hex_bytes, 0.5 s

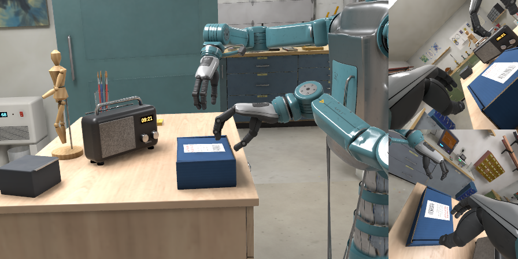R 32 249 1264, 0 100 0, -47 0 -88, 59, tips 15 10 125, 21 84 125, 4 84 126. L 74 302 1035, -57 82 4, 82 57 -6, 40, tips 15 -20 124, 21 -74 125, 4 -75 125. Base. Camera 439, -1 25 97, 100 4 0

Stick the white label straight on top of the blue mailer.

done
